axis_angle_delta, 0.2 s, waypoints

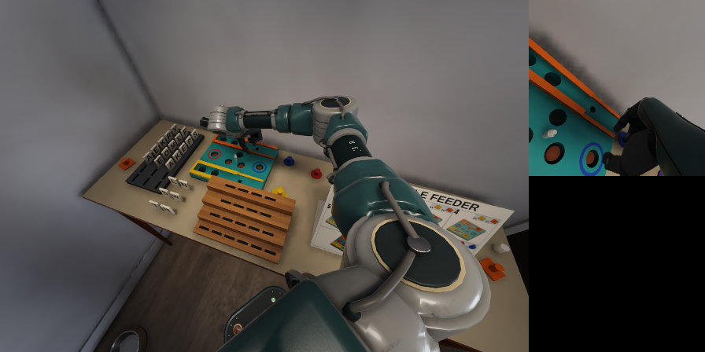R 591 -308 129, -21 -12 -97, 48 -88 0, 20, tips 15 22 124, 15 71 126, 7 43 74, -10 40 66, -21 39 59. Base. Head -35 54. Camera 114 -46 691, 48 -33 -82, -57 -82 0

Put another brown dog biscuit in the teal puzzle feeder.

position: -4.3 -3.4 -0.1; rotation: -0.01 0.11 -0.99 7.0; thumb: 0.0 0.0 0.0; index: 0.0 0.0 0.0; middle: 0.0 0.0 0.0; ring: 0.0 0.0 0.0; little: 0.0 0.0 0.0
base: 0.0 0.0 0.0
head: 0.1 0.0
